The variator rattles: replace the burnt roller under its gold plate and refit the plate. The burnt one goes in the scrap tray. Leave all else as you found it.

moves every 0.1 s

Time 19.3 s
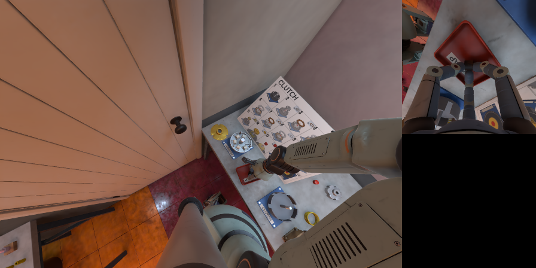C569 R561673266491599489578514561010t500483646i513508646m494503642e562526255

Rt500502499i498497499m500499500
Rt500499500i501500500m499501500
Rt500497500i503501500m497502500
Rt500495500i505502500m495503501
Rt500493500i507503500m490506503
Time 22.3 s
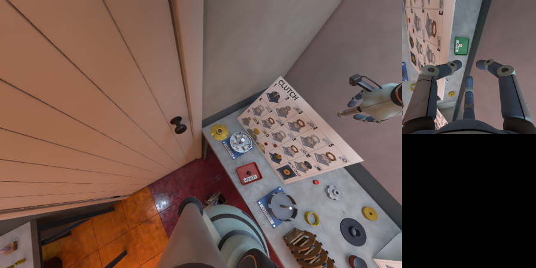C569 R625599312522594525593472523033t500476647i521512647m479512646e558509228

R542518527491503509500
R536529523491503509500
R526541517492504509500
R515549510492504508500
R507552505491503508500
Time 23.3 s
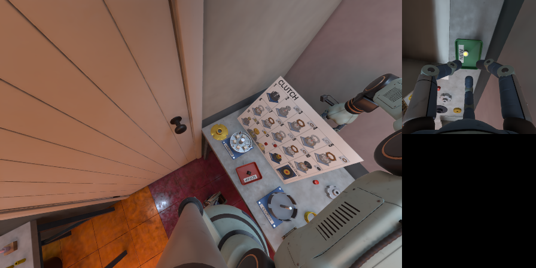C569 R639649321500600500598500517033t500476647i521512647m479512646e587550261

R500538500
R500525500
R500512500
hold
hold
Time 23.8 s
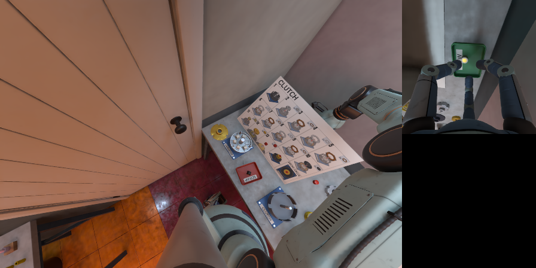C569 R639659321500600500598500517033t500476647i521512647m479512646e588555263

R500506500
R500514499
R500521498
R500524498
R500523498
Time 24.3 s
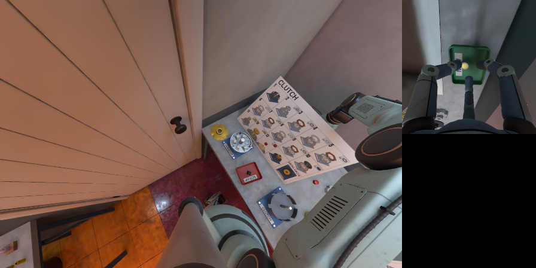C569 R639668320500600500598500517033t500476647i521512647m479512646e590560264

R500518499
R500514500
R500511500
hold
R500502500
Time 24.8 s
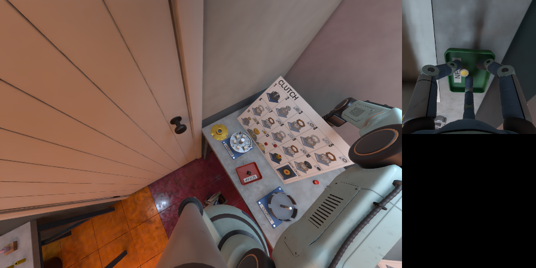C569 R639674320500600500598500517033t500476647i521512647m479512646e591564265

hold
hold
Rt500506500i495497500m505497500
Rm509495500
Rt500506500i495497500m504498500
Rt500505500i495497500m505497500
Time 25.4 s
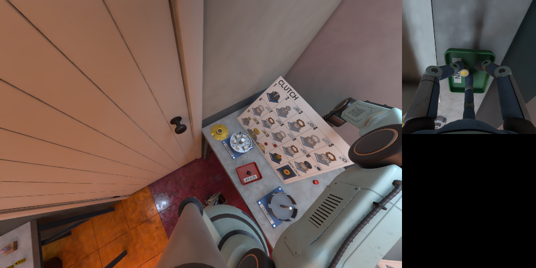C569 R639674320500600500598500517022t500481647i516510647m484510647e591564265

Rt500504498i495497498m504497498
Rt500507496i491495495m509493495
R500499500t500511494i489493492m513490491
R500492500t500510495i491495494m512490492
R500482500501500500500t500511495m511488493
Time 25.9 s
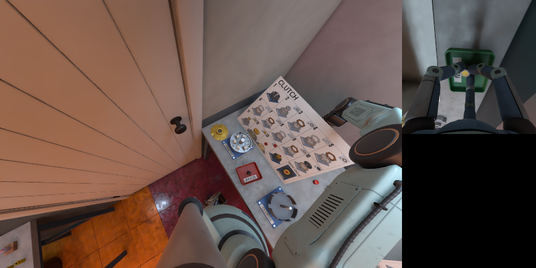C569 R639673320500600500598500517011t500483646i506503641m488511645e591563265

R501472499506497501500i496498498m509488494
R502467496511494501500i496498499m509487494
R505465490514492501500
R508467483515491501500
R512476474516492501500
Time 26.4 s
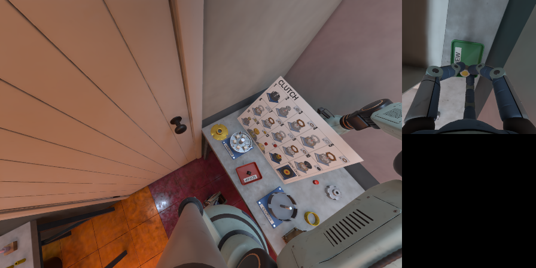C569 R640657318498598517596497527011t500483646i506503642m487511646e590546254

R516486467516492500500m509486493
R518494464516492499500
R519497463516491499500
R519500463516491498500
R518504464516492498500m509486493
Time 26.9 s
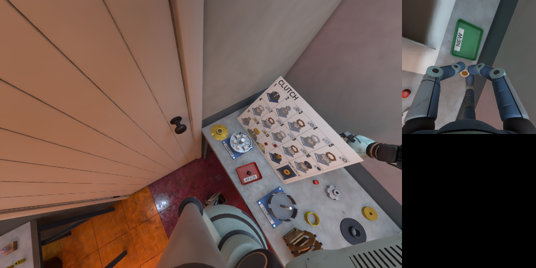C569 R650651298493587548590485540011t500483646i505503642m487510646e598539237

R516513467516493497500
R514522472516493496500
R510531480516493496500i497499498m508485493
R506535489516494496500
R502531495513495496500
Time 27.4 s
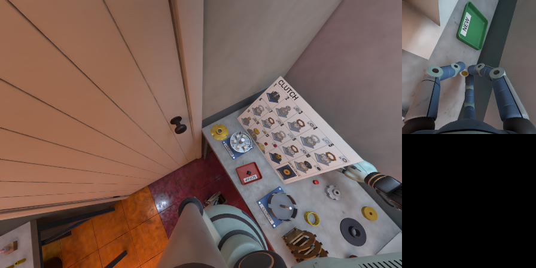C569 R657664286490569572584467543011t500483646i505503642m486509646e611552227

R501521498509496497500
R500510500
R500504500
R499501500501500500500
hold
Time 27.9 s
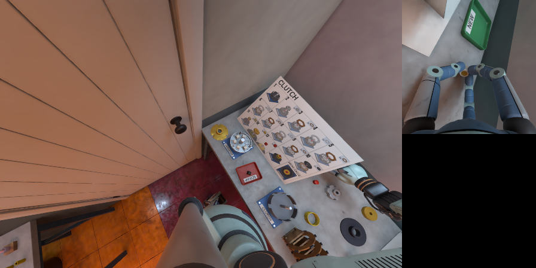C569 R657669286489563577581461543011t500483646i505503642m485509646e615559225

hold
R500505500
R500510500
R500510498
R501508495
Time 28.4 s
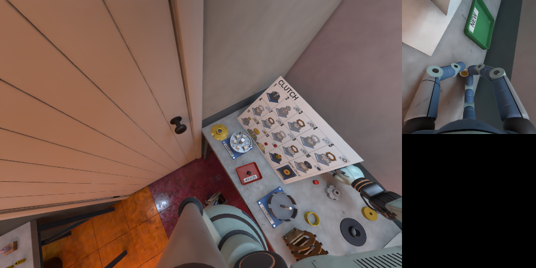C569 R657672285489563577581461543011t500483646i505503642m485509646e616561225

R501507494
R500505494
R500504496i499500499
R500504498499500500500
R500503499
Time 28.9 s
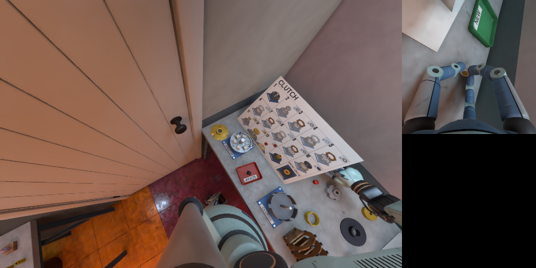C569 R657674283489562577581461543010t500483646i505504641m487510646e617563224

R500503500
Rt500508497m508492496
Rt500503499i499500500m502496499
Rt500499500i501500500m499500500
Rt500496500i502501500m496500500
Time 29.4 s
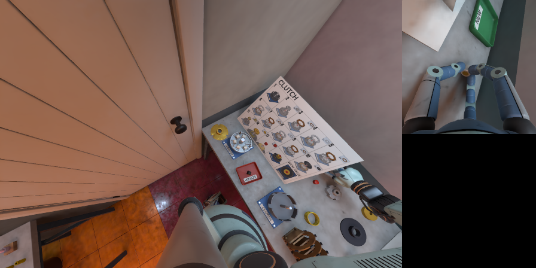C569 R657674283489563577581461543011t500483646i506504641m488512646e617562224

Rt500495500i503502500m495500500
Rm495500500
Ri503502501
Rm499500500
R500499500
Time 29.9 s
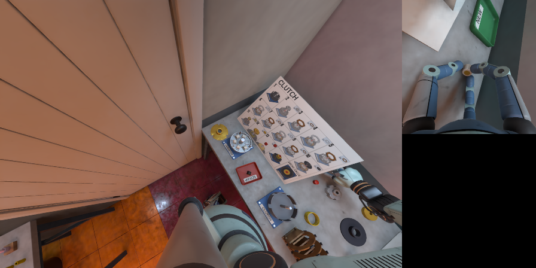C569 R657675283489563577581461543021t500478646i510506641m483513645e617563224

R500493500i500501500
R500488500499500499500
R500489501494498496500i504503502m499500500
R499493501489495494500i507503504m498499501
R499495502486493493500t500499500i507504504
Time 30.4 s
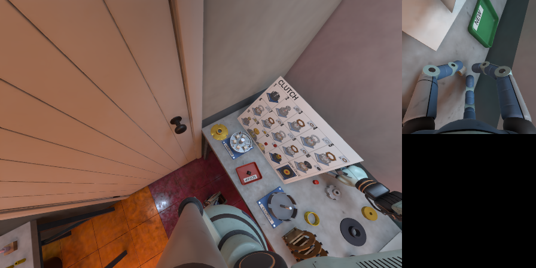C569 R657670283490570571578461549024t500478646i513508643m482512646e614556226

R500495502485493492500i506503503
R500495501485493492500m499500500
R500496501485493493500
R500496502485493494500
R501496503485492494500
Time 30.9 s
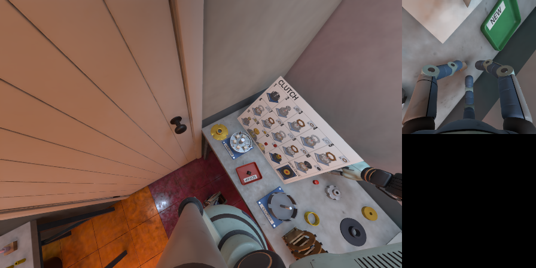C569 R657669283493587548564467569029t500477646i519511646m480512646e607549232

R502497503485491494500
R501499504485491494500
R501500504485492495500i501500500
R502501503485492496500
R502502503485491497500
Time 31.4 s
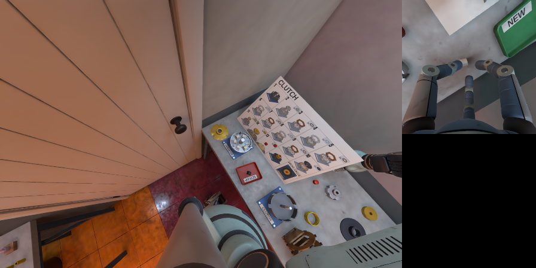C569 R658668284497597524551481584030t500477646i520511646m480512646e603549240

R502502504485491497500
R502502503487493497500
R501502502489494497500
hold
R500500500498499500500
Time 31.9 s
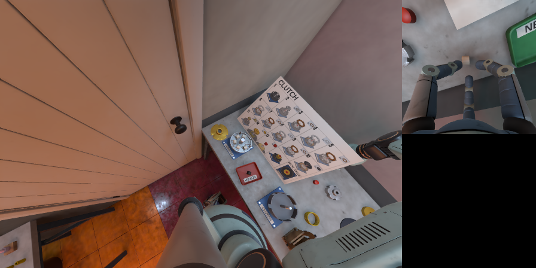C569 R659669285500600501538499593030t500477646i520511646m480512646e602553246

hold
hold
hold
hold
R500505497500498500500
R501511495500496500500
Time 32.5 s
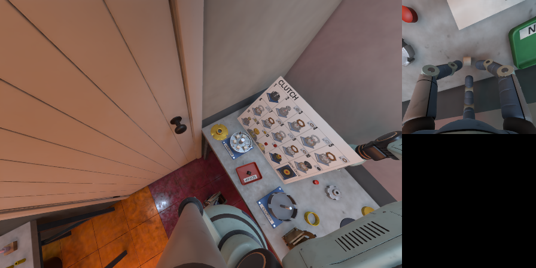C569 R659670284500600500537500593030t500477646i520511646m480512646e602554247

R501512496
R500511498
R500507500
hold
R500500500
hold
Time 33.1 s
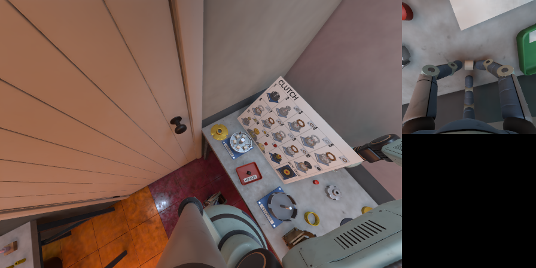C569 R659674283500600500534500594030t500477646i520511646m480512646e603556247

Rt500504500i496498500m503498500
hold
Rt500504500i496498500m503498500
Rt500504500i496498500m504498500
Rt500504500i496498500m504498500
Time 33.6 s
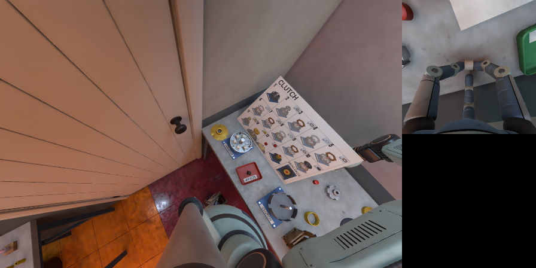C569 R659674283500600500534500594020t500482646i515509647m484509646e603556247

Rt500501500i499499500m504498500
Rt500503498i496497497m503498498
Rt500507497i491494495m507495496
R500499500t500510495i487491492m510494493
R500491500i489491494
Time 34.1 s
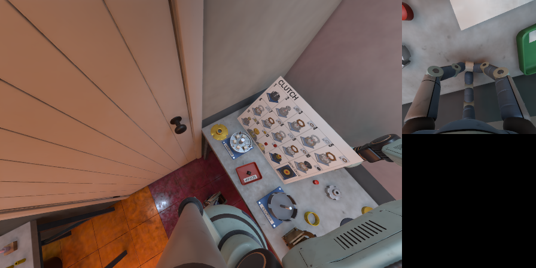C569 R659674283500600500534500594010t500484646i512510645m493504642e603556247

R500482498t500510496i490490494m505497497
R501475490i491489494
R503472479500501500500
R503476465
R501481454500502500500
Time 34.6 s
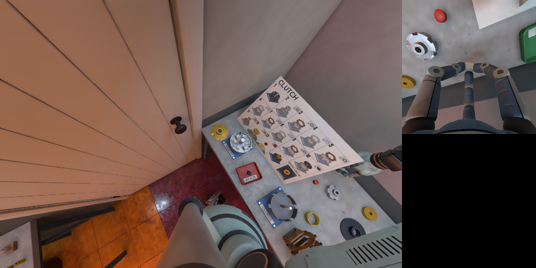C569 R660661272500600500536500593010t500485646i512510645m493504642e601545240

R492483451t500510495i491488494m504498498
R481483453500502500500
R468486461
R459488466499501501500i491487493
R455489471499502501500
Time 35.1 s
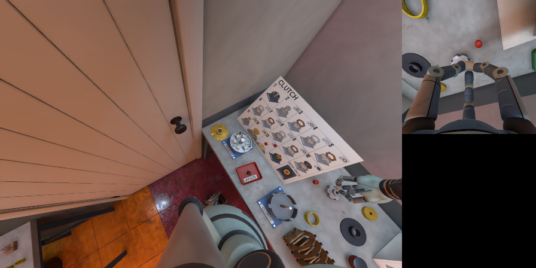C569 R645653249501600501538499592010t500485646i512509646m494504642e592528227

R454489472
R453489474499501501500
R453490477499502501500i492486493
R450491486
R449492498500501501500
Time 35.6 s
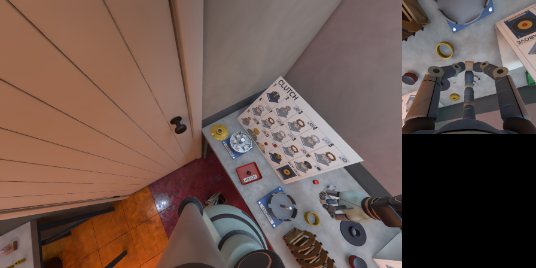C569 R619648238501600500541500591009t500484646i513508646m494504642e575514219

R450495515500502501500m502499499
R456498529
R463501538500501501500
R466502543500502501500
R467502546
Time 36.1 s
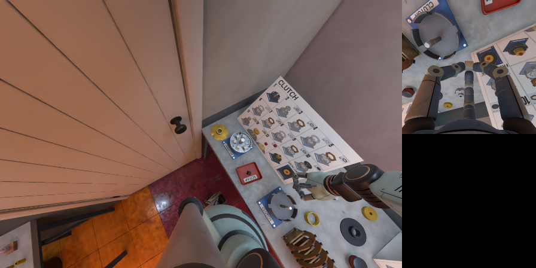C569 R596647255501600499544500590010t500484646i513508646m494504642e563510224

R468502546501501501500
R468503547501502501500
R468503547
R468502547
R467502547501501501500
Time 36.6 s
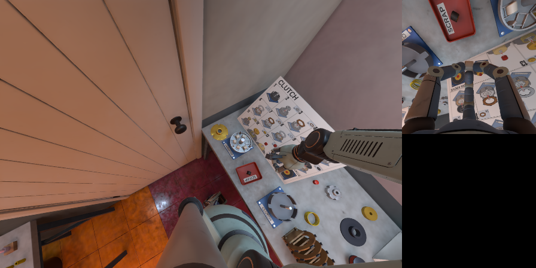C569 R578648279501600500546500589010t500484646i513508646m494504642e558512236

R467503547501502501500
R468503546500502500500i492486494m501499500
R469503545500502500500
R471505542501501501500
R479513531501501501500
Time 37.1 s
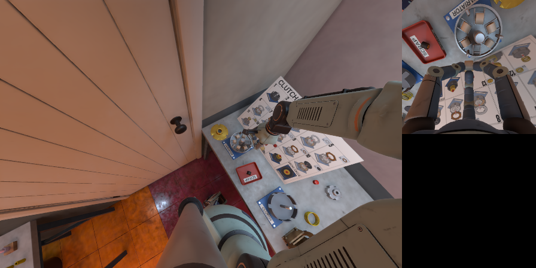C569 R562651302501600499549500587010t500484646i514508647m494503642e551518249

R488521519i490488492m503498497
R495523509i490487492m502499498
R498520502
R500512500
hold
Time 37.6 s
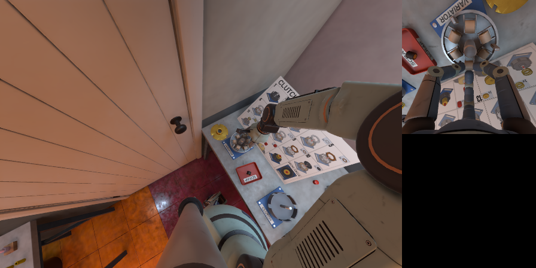C569 R559660305500600500549500587009t500484646i514508646m495503641e551525258

R500500500
Rm501500500
R500501500
R500504501500502500500
R500508501500503500500
R501510501
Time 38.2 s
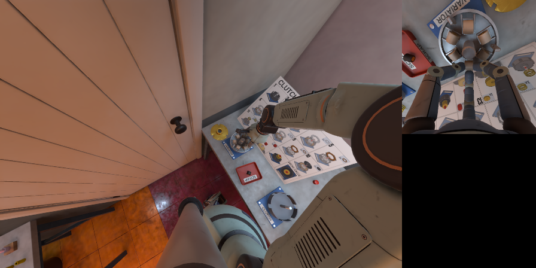C569 R559663306500600500552500586009t500484646i514508646m495503642e551526260

R501510500500501500500
R501507500
R500506500
hold
R500501500
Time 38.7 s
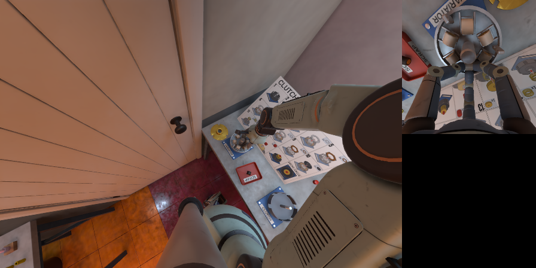C569 R560666306500600500552500585009t500484646i514508646m495503642e552528262

Ri490488493m500499500
hold
Rt500508496i492492495
Rt500503499i497497499m501500500
Rt500499500i501500500m499501500
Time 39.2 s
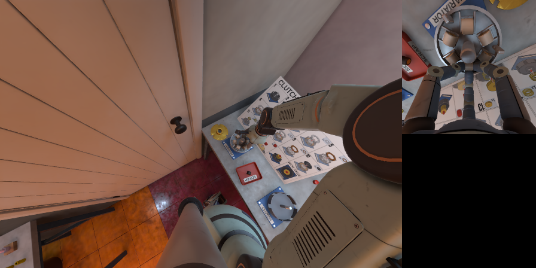C569 R560666306500600500552500585010t500483646i514509647m495503642e552528262

Rt500497500i503501500m497502500
Rt500497500i504501500
hold
hold
hold
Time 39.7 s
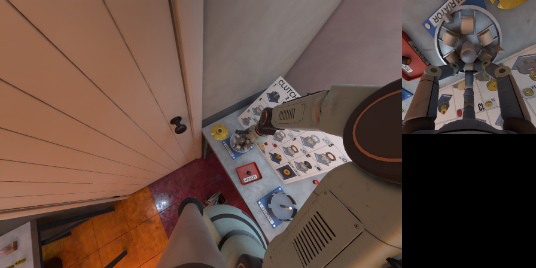C569 R560666306500600500552500585016t500480647i516509646m492505642e552528262

R500499500i503501500
R500493500
R500486500i503501500
R499479500500499500500i501500500m495503502
R498475501500498500500t500499500i500500501m493504503
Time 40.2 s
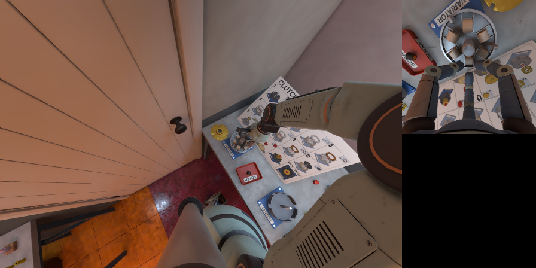C569 R559659306500600500551500586020t500480647i519510646m490506643e551525258

R493476503500496500500m492504504
R486480507500492500500i499500500m494503503
R475489514500489500500
R464498519500487500500
R457503521500486500500
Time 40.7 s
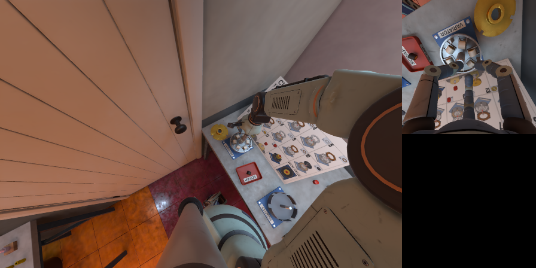C569 R546652312501600500535500594025t500479647i518510646m483510646e544522256

R455504522500485500500
R455506523500485501500
R457511521500485501500
R468521517500486500500
R478529511500487500500
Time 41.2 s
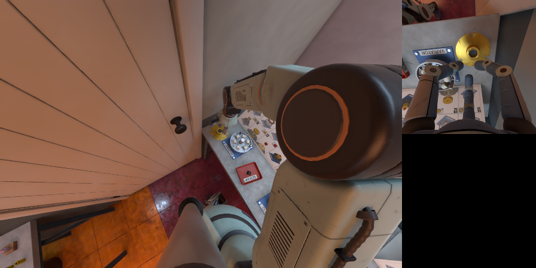C569 R525659323501600499507501600025t500479647i518510646m483510646e533529266

R489528506501490501500
R497521502501494501500
R500510500500497500500
R500503500500499500500
hold
hold
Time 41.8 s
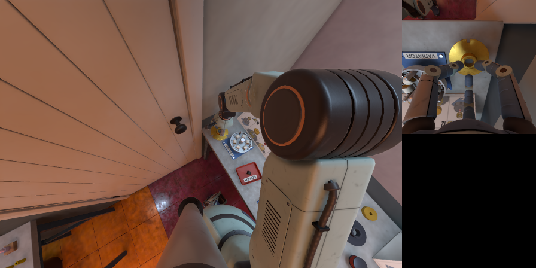C569 R523667324500600500499500600025t500479647i518510646m483510646e531536271

R501505499t500494500i505503500m494503500
R501511499t500489500i509505500m490506500
R500514500
R500514501
R500514500
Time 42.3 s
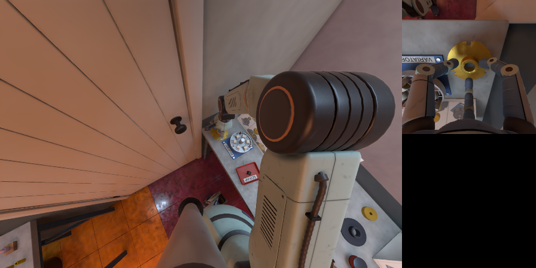C569 R523672324500600500499500600045t500469647i526515646m473515646e531539274

R500511500i501501500
R500506500
hold
R500500500
hold
Rt500505500i496498500m504498500
hold
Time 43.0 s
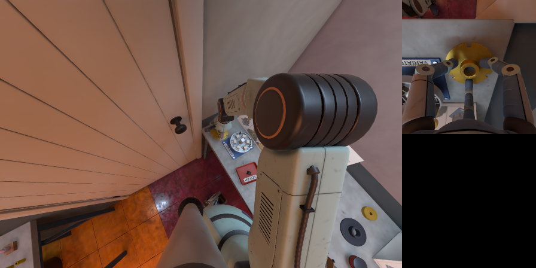C569 R523676324500600500499500600045t500469647i527515646m473515646e531541275

Rt500505500i496498500m504498500
Rt500505500i496497500m504498500
Rt500505500i496497500m504498500
Rt500502500i500499500m504497500
Rt500504498i494497498m505497498
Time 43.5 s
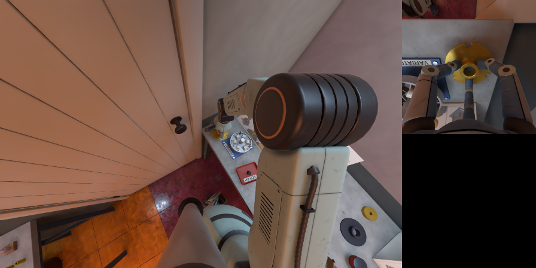C569 R523675324500600500499500600035t500475647i523513647m478513647e531541275

Rt500512494i484491492m515491492
Rt500516493i479488490m519489490
Ri481489490
R500498500
R500491500t500514494
